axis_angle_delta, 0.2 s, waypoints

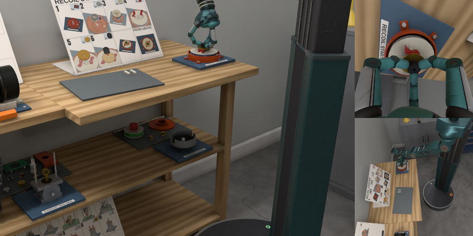R 180 -501 65, 7 -16 -98, 47 -86 17, 23, tips 0 -20 135, 17 10 135, -17 10 135. Base. Camera 351 1373 555, -3 -92 -40, -100 3 2

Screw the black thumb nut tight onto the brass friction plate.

position: -0.1 -0.2 0.0; rotation: 0.00 -0.02 -1.00 29.8; gripper: 0.8; thumb: 0.0 0.7 -0.4; index: -0.9 -0.5 -0.7; middle: 0.9 -0.6 -0.6
base: 0.0 0.0 0.0
